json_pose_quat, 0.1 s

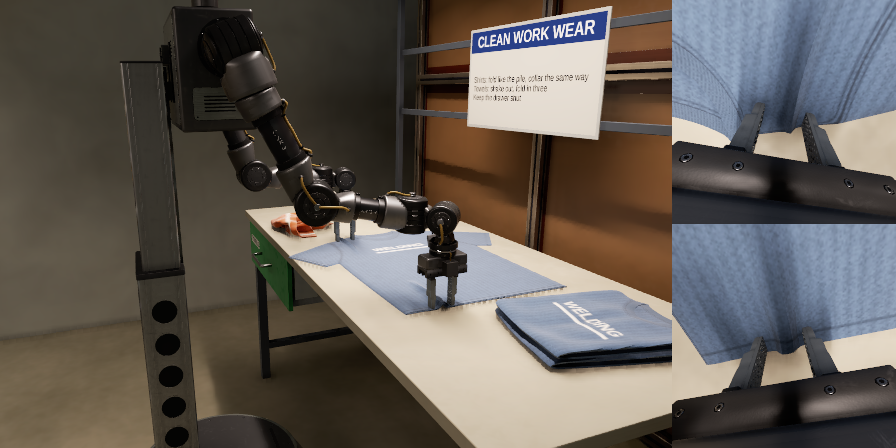R 515 -385 835, 0 -1 -100, 100 1 0, 43. L 510 249 834, 0 0 -100, -100 -1 0, 45. Base. Camera -141 -1445 1340, 33 91 -24, 94 -35 -1
{"right": {"position": [0.515, -0.385, 0.835], "rotation": [0.004, 0.704, 0.710, -0.001], "gripper": 0.043}, "left": {"position": [0.510, 0.249, 0.834], "rotation": [0.001, -0.711, 0.703, -0.002], "gripper": 0.045}, "base": [0.000, 0.000, 0.000]}

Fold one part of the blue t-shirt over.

{"right": {"position": [0.515, -0.385, 0.831], "gripper": 0.046}, "left": {"position": [0.510, 0.249, 0.831], "rotation": [0.001, -0.711, 0.703, -0.001], "gripper": 0.043}}
